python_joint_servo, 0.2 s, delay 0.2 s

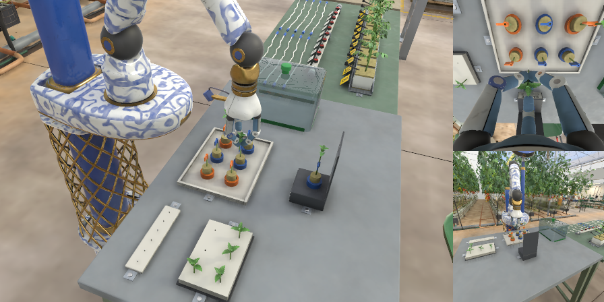R joints 7 21 -1 118 -1 41 -72, 451 -55 127, 0 -1 -100, 42 91 -1, 0, tips 0 -8 146, 7 3 146, -6 4 146. Torso joints 590. Base. Camera 726 -745 719, -32 69 -65, 90 43 3
arm.servo_j([0.125, 0.374, -0.011, 2.061, -0.009, 0.707, -1.260])
arm.gripper.move(0.000)
arm.move_thumb(0.000, -0.008, 0.146)
arm.move_index(0.007, 0.003, 0.146)
arm.move_middle(-0.006, 0.004, 0.146)
torso.move(0.590)
base.move(0.000, 0.000, 0.000)

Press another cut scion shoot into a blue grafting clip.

arm.servo_j([-0.074, 0.309, 0.011, 2.105, -0.005, 0.733, -0.908])
arm.move_thumb(0.000, -0.005, 0.145)
arm.move_index(0.003, 0.001, 0.144)
arm.move_middle(-0.002, 0.001, 0.143)
